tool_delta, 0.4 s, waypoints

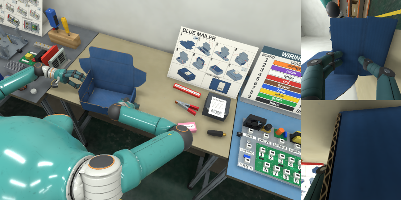R -51 909 646, 23 68 69, -96 5 27, 3, tips 0 -10 144, 12 11 145, -12 11 146. L -302 826 709, 97 12 -23, -12 99 3, 38, tips 0 27 144, 12 -28 146, -12 -28 146. Base. Camera 1734, 4 80 59, 100 -5 0

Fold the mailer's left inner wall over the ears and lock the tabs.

R503499502500498500497t500523487i500484493m500483491 L496512508470500500501t500502502i500500501m500500501 B500500500
